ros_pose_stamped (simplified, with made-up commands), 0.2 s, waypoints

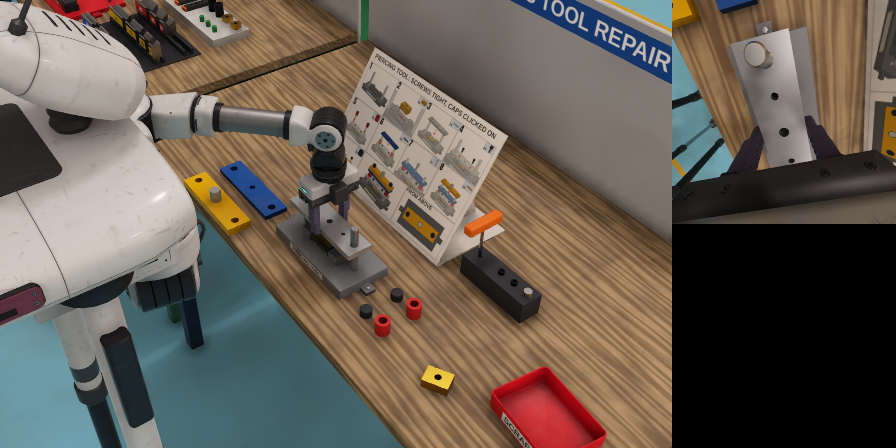R 641 130 90, 0 0 -100, 100 0 0, 56. Base. Camera -26 -871 1140, 42 62 -66, 82 -57 -1
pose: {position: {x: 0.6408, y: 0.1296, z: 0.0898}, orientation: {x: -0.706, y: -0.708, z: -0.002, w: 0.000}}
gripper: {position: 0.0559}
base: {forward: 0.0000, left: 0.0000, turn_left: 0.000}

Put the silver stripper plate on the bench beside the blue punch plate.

pose: {position: {x: 0.6412, y: 0.1283, z: 0.1508}, orientation: {x: -0.709, y: -0.705, z: 0.001, w: -0.002}}
gripper: {position: 0.0458}
base: {forward: -0.0003, left: 0.0001, turn_left: 0.000}
